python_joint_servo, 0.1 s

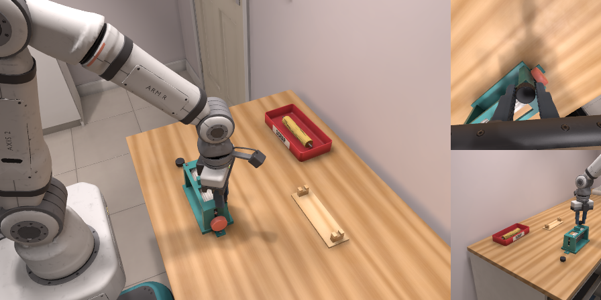R joints 12 10 128 0 42 -154, 435 -78 107, 0 0 -100, -62 -78 0, 28. Torso joints 421. Base. Camera 258 -594 750, 26 69 -68, 91 -41 -7
arm.servo_j([0.206, 0.174, 2.231, 0.005, 0.736, -2.683])
arm.gripper.move(0.028)
torso.move(0.421)
base.move(0.000, 0.000, 0.000)

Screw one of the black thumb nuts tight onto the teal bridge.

arm.servo_j([0.209, 0.174, 2.231, 0.010, 0.735, -2.712])
arm.gripper.move(0.000)
